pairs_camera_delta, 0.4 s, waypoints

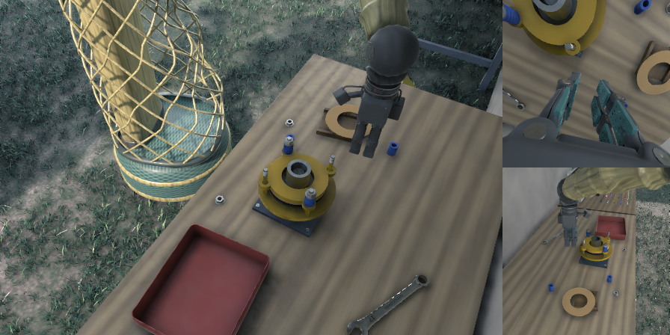R 246 -55 887, 1 64 77, 37 -72 59, 30. Camera 815, 0 -64 -77

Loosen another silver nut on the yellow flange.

position x=-89 y=+52 z=-67 rotation rx=+0.3 ry=+15.8 rz=+19.6
